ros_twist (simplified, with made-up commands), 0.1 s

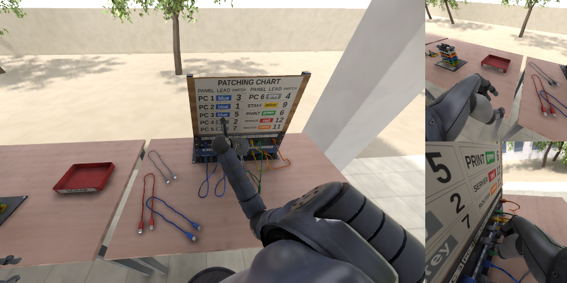R 480 -459 966, 55 -35 -76, -53 -85 0, 0, tips 14 40 124, 17 56 126, 7 44 66, -10 42 59, -21 40 53. L 443 336 995, 9 -64 -77, -99 -14 0, 17, tips 15 -24 124, 15 -70 125, 7 -43 74, -10 -40 66, -21 -39 60. Base. Head -35 42. Camera 116 -47 1471, 61 -43 -67, -57 -82 0

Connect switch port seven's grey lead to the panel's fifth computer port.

right_twist: {linear: {x: 0.046, y: -0.012, z: 0.000}, angular: {x: 0.00, y: 0.00, z: 0.00}}
right_gripper: {position: 0.000}
right_thumb: {thumb_x: 0.000, thumb_y: 0.000, thumb_z: 0.000}
right_index: {index_x: 0.000, index_y: -0.009, index_z: -0.010}
right_middle: {middle_x: 0.000, middle_y: 0.000, middle_z: 0.000}
right_ring: {ring_x: 0.001, ring_y: 0.010, ring_z: -0.015}
right_little: {little_x: 0.000, little_y: 0.000, little_z: 0.000}
left_twist: {linear: {x: 0.000, y: 0.000, z: 0.000}, angular: {x: 0.00, y: 0.00, z: 0.00}}
left_gripper: {position: 0.017}
left_thumb: {thumb_x: 0.000, thumb_y: 0.000, thumb_z: 0.000}
left_index: {index_x: 0.000, index_y: 0.000, index_z: 0.000}
left_middle: {middle_x: 0.000, middle_y: 0.000, middle_z: 0.000}
left_ring: {ring_x: 0.000, ring_y: 0.000, ring_z: 0.000}
left_little: {little_x: 0.000, little_y: 0.000, little_z: 0.000}
cmd_vel: {linear: {x: 0.000, y: 0.000}, angular: {z: 0.00}}
head: {pan: 0.00, tilt: 0.00}
